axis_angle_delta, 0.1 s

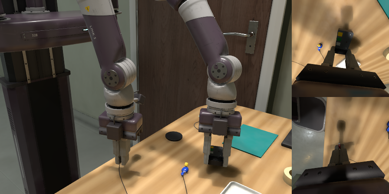R 424 -29 37, 0 0 -100, 88 47 0, 5. L 593 133 41, 10 -15 -98, 84 54 0, 35. Camera 875 -372 433, -67 64 -38, 69 73 0

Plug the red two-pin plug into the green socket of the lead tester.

right position: 0.0 0.0 0.5; rotation: -0.48 0.87 -0.10 0.2; gripper: 0.0
left position: -0.1 0.0 0.5; rotation: 0.15 0.96 -0.23 0.2; gripper: 2.5
